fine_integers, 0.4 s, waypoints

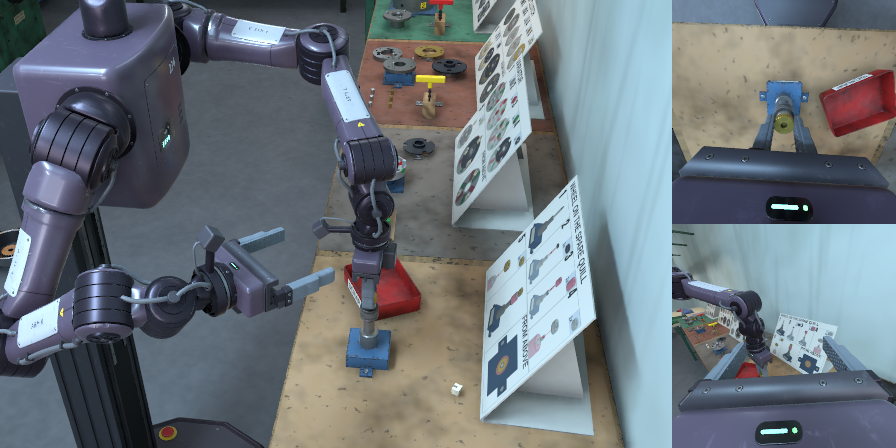R 409 -289 407, 71 70 -8, 71 -71 1, 110. L 485 -58 148, 0 0 -100, 5 100 0, 27. Base. Camera 587 -1157 1082, -12 81 -57, 99 13 -1
40868,-28929,40740,-18355,-7668,-17047,11000,48536,-5770,14792,-743,-31365,-5,2660,0,0,0

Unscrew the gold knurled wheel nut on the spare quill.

40901,-28943,40712,-18359,-7676,-17051,11000,48588,-5816,14817,-738,-31356,-32,3660,-5,-6,1
